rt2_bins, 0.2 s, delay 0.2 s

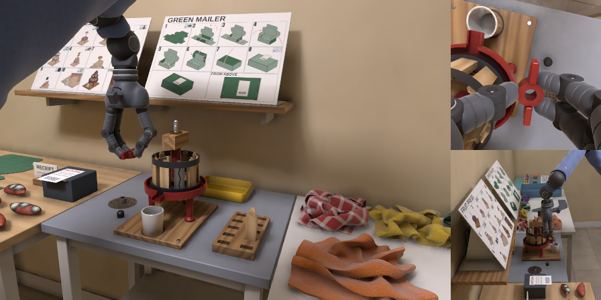R 615 60 199, 1 -4 -100, -43 90 -4, 15, tips 0 -18 175, 15 20 177, -15 20 178. Base. Camera 141 -580 395, 79 56 -24, 59 -81 3

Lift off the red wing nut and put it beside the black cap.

0 114 139 97 128 129 128 254 128 128 128 128 128 128 128 128 128 128 128 128
